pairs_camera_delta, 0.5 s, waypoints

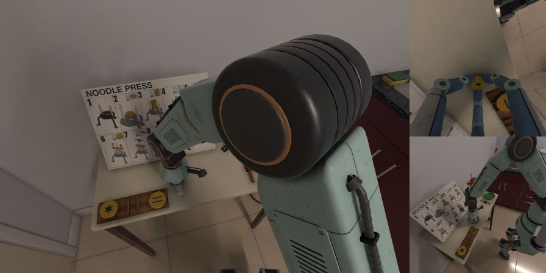R -93 165 672, 0 62 78, -69 57 -45, 22, tips 0 -17 146, 16 10 147, -17 10 146. Base. Camera 653, 0 -62 -78

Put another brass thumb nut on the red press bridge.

position x=+46 y=-75 z=-33 grip=-15 thumb thumb_x=+0 thumb_y=+13 thumb_z=-6 index index_x=-17 index_y=-10 index_z=-9 middle middle_x=+16 middle_y=-9 middle_z=-9
